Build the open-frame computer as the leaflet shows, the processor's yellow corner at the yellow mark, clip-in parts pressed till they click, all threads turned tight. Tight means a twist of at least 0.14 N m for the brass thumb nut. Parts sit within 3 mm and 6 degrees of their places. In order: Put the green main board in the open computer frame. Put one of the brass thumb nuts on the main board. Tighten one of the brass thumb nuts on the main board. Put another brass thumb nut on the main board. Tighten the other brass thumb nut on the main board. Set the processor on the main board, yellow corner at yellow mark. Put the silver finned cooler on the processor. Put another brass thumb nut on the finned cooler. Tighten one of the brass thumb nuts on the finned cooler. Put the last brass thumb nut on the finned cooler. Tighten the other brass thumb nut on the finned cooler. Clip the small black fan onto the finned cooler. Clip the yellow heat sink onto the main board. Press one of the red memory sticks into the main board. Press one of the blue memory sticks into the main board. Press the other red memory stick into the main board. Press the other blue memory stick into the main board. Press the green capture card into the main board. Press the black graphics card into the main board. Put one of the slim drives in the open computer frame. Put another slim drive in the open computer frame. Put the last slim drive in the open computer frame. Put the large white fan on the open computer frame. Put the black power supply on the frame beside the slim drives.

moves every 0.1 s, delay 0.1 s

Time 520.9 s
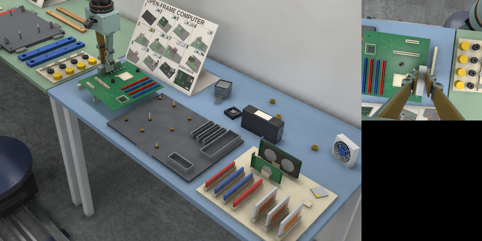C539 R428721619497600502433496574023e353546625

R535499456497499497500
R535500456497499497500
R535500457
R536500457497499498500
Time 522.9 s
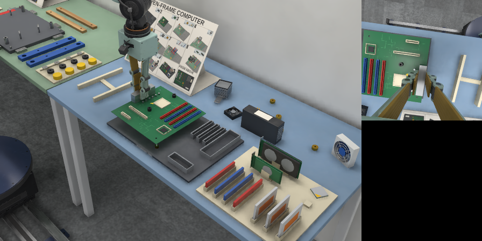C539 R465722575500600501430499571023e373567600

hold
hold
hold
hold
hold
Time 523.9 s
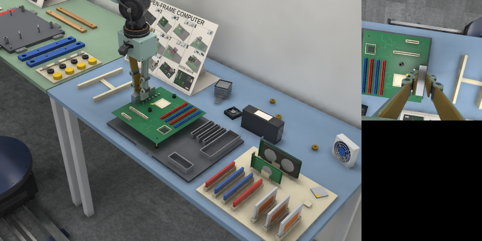C539 R465723575501600499429501570023e373567601

R500511500
R500512500
R500512500
R500509500
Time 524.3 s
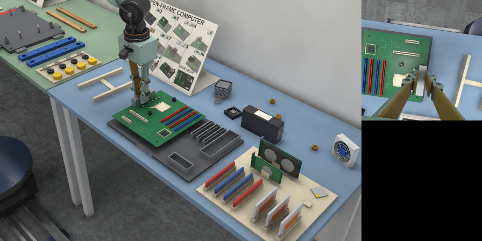C539 R464728575501600499429502570023e375569600

R500506500
R500503500
R500500500
hold
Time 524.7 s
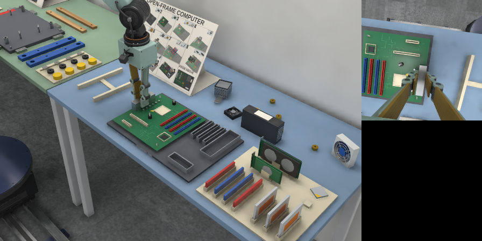C539 R464731575501600499429502571024e376571600

hold
R500501500500500500514
hold
hold
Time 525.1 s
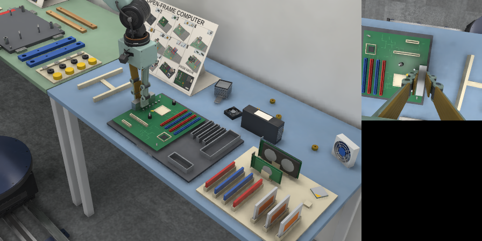C539 R464731575501600499429502571024e377571600

hold
hold
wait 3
R500492500
R500483500
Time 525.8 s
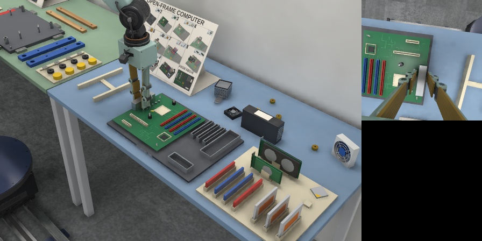C539 R464732575501600499429502571038e377571600

R500472500
R500468500
R500470500
R500478500
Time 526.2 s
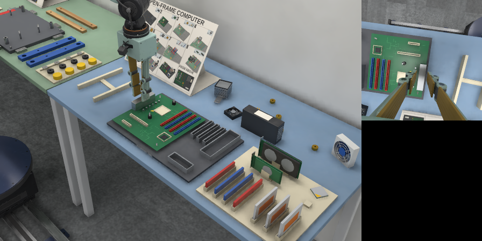C539 R464722575502600498429502571038e372566601

R500490500
hold
hold
hold
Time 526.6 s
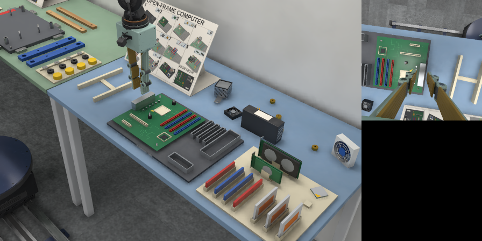C539 R464716575501600498429502571038e370563602

hold
hold
B503497500
B508493500
B513487500
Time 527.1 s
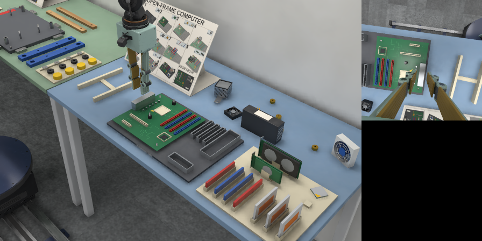C539 R464716575501600498429502571038e370564601

B519481499
B524476499
B529471500
B534467500
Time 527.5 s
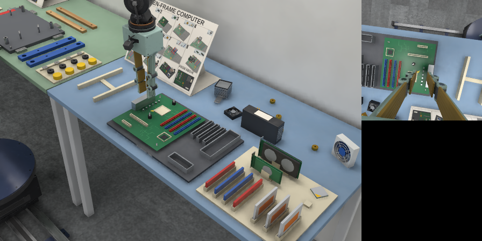C539 R472716567501600498429502571038e377563594

B539462500
B542458499
B545455499
B548453499
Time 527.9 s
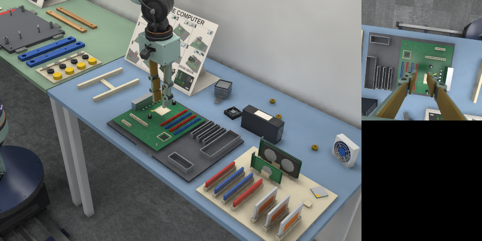C539 R487716551501600498429502571038e393563579

B551451500
B553449500
B553448500
B553447499
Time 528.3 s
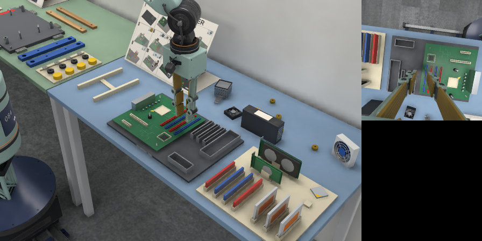C539 R508716531501600498430502571038e413563558

B553448499
B554448499
B552450500
B549451500
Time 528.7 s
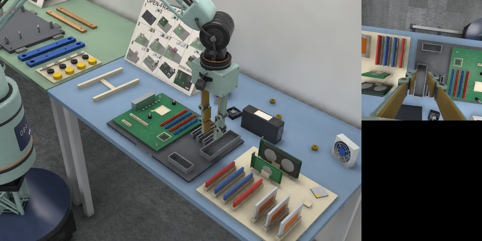C539 R532716506501600499430502571038e441564530

B547454499
B545457499
B541460500
B536464500
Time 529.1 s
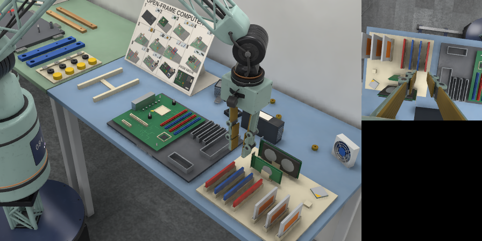C539 R549716488501600499430502571038e455564516

B532469499
B527474500
B522478500
B517484500
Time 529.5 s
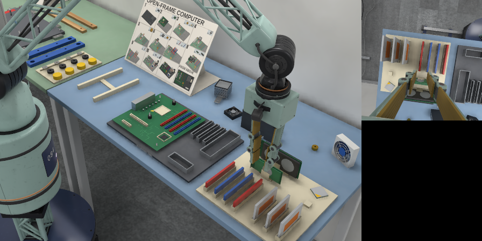C539 R562716474501600499430501571038e468564502

B512489500
hold
hold
hold
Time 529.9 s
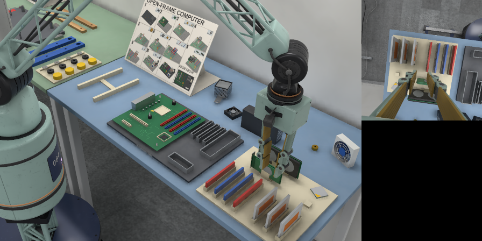C539 R568716469501600499430501571038e474564497

hold
hold
R504500504500497500500
R509499509500494500500
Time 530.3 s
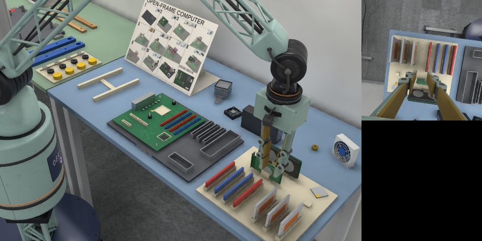C539 R567716470501600499430502571038e473564497

R519499519500488500500
R527498527500482501500
R535498534500477501500
R539499538500474500500
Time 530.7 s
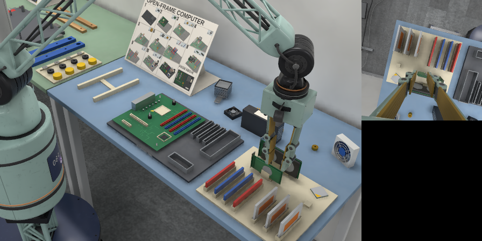C539 R574715476501600499419501559038e477566501

R540500539500473500500
R540504540500473500500
R541508540501473499500
R540511539501473499500
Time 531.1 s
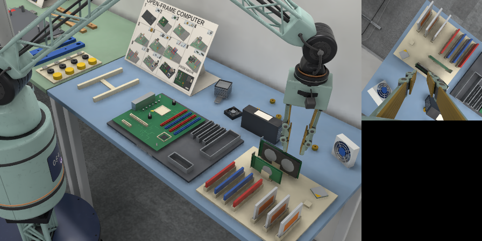C539 R591715492499600498403499524038e488576509

R539515538501473499500
R539517538501474499500
R536516534501477498500
R531514530501480498500
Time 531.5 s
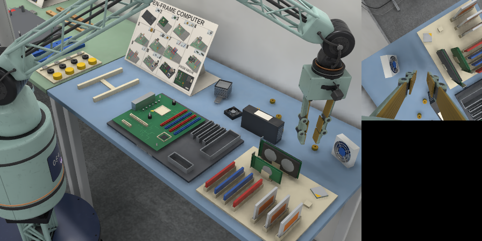C539 R607720509498600499401498485038e499591518

R521510521501486498500
R514507513501491498500
R506503505
R502501501
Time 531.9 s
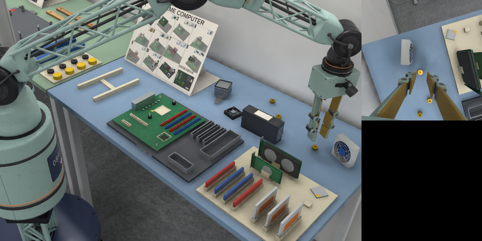C539 R617724518499600499407498464038e506602523

R500501500501500499500
hold
hold
hold
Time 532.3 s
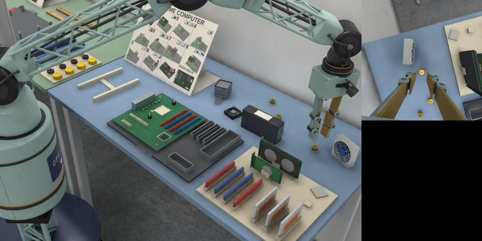C539 R617725519500600500407500463038e506602523

hold
hold
R500502500
R500506500
R500512501
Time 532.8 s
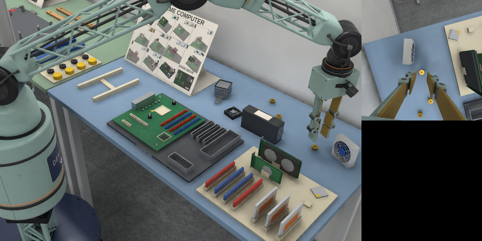C539 R617725519500600500407500463038e506602523

R500517501
R500521501
R499522500
R500519500
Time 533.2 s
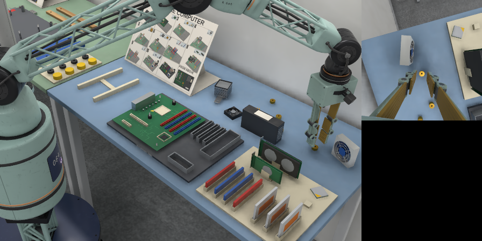C539 R617733519499600500407499463038e507604523

R500513500
R500508500
R499505500
hold
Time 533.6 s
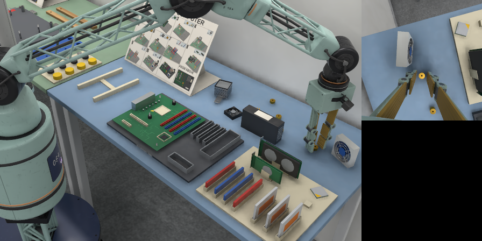C539 R617738519500600500407500463038e509607523

hold
hold
R501500500500500500462
hold
R500500500
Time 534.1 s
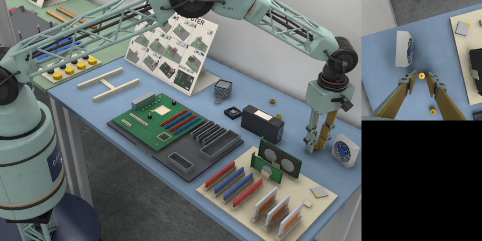C539 R617738519500600500407500463038e509607523

hold
hold
hold
hold
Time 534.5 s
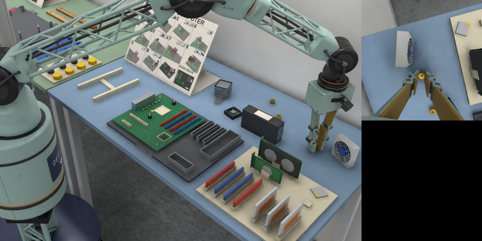C539 R617738519500600500407500463020e509607523

hold
R500497500
R500492500
R497484500
R493478500500499500500
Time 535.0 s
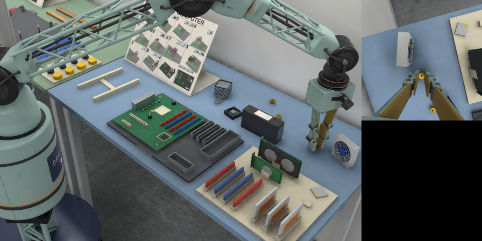C539 R617736519500600500407500463020e508606523

R483473500500498500500
R472471500500497500500
R460473500500496501500
R452474501500495501500
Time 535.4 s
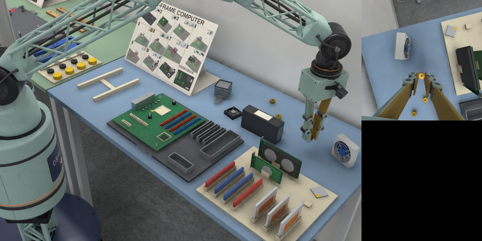C539 R608725519502600500408502460020e501594523

R447478501500494502500
R445480501500494503500
R445487500500494503500
R443493500500494504500
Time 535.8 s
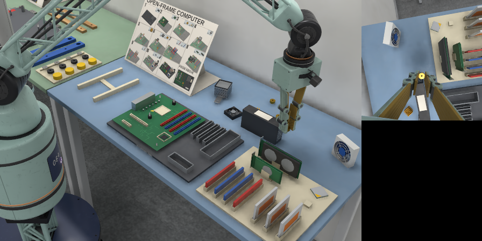C539 R587717519503600500412502452020e486572524

R442499500500494503500
R443503501501494503500
R442506501501494503500
R442507501500494503500
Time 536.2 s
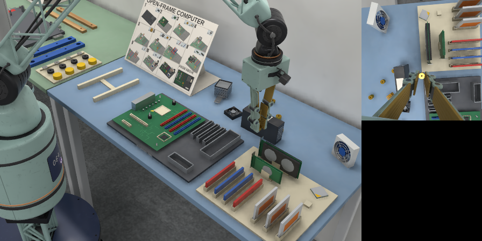C539 R563717519503600500417502445020e472558524

R443507501500494503500
R443507501500494503500
R443507500500494503500
R443507500500494502500
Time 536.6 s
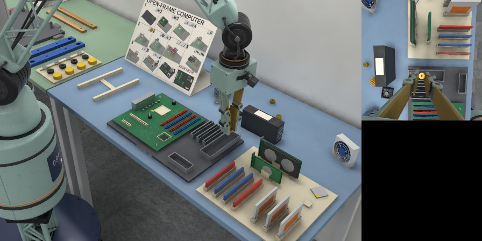C539 R539720520502600500422502438020e460548524

R443507501500494502500
R442507501500494503500
R442507501500494503500
R443507500500494502500
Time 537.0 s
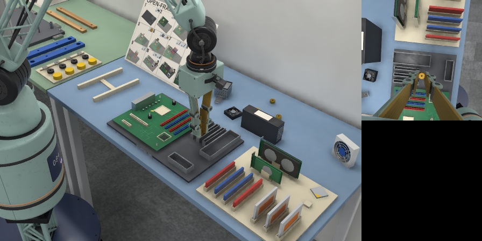C539 R515723520502600500428501431020e449541524

R443508500500494502500
R444507501500494502500
R449506501500494503500
R455505500500495503500
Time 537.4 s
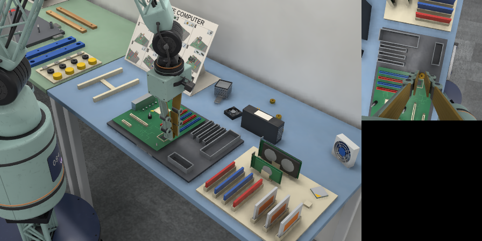C539 R489726520502600500435501424020e438534523

R469504500
R481502500500498502500
R492501500
R497501500
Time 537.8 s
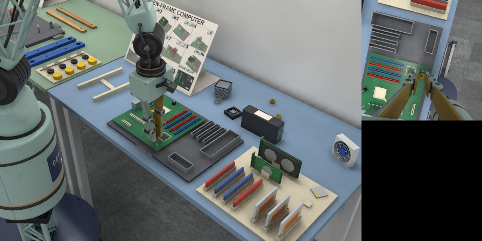C539 R479727520501600500437501422020e435533523

hold
hold
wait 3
R502501498
R504502496
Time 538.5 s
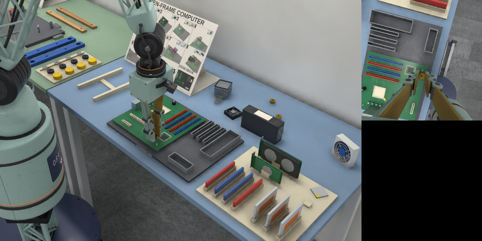C539 R479727520500600500438500422020e436533523

R506504495
R505505495
R504506497
R502506499499500499500
